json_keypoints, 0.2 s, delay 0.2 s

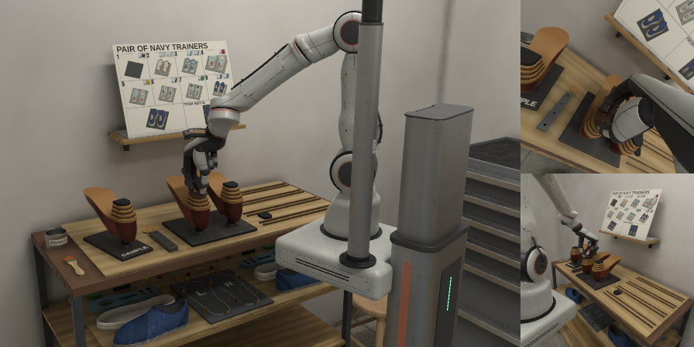R 522 143 173, 0 0 -100, 96 -27 0, 28, tips 21 46 176, 33 94 177, 9 97 178, -14 60 80, -31 60 72. Base. Camera -713 1256 717, 63 -72 -29, -75 -66 0
{"arm": {"points": [521.8, 143.5, 292.8, 499.1, 149.7, 172.7, 545.6, 136.7, 173.0], "thumb": [21.2, 45.5, 176.2], "index": [33.5, 93.6, 177.1], "middle": [9.2, 96.5, 178.5], "ring": [-14.0, 60.4, 79.6], "little": [-31.1, 59.8, 72.5]}, "base": [0.0, 0.0, 0.000]}

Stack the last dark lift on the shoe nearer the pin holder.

{"arm": {"points": [521.4, 142.5, 288.2, 499.2, 148.5, 168.1, 544.7, 135.6, 168.4], "thumb": [21.4, 41.5, 176.2], "index": [33.5, 96.6, 178.1], "middle": [9.3, 95.5, 177.4], "ring": [-14.1, 58.6, 84.6], "little": [-29.1, 55.8, 77.5]}, "base": [0.1, 0.1, 0.000]}
